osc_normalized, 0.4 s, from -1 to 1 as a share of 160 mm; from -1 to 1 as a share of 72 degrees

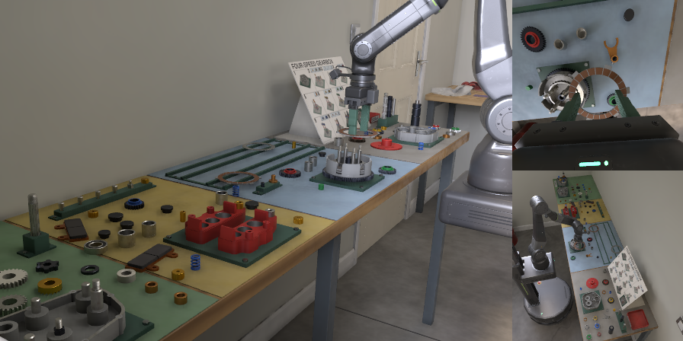R 428 55 972, 0 -1 -100, -4 -100 1, 64. Base. Camera -154 1511 1283, 51 -81 -27, -84 -54 3

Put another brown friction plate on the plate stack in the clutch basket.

[-0.103, 0.481, -0.018, 0.002, 0.002, -0.062, -0.27, 0.000, 0.000, 0.000]
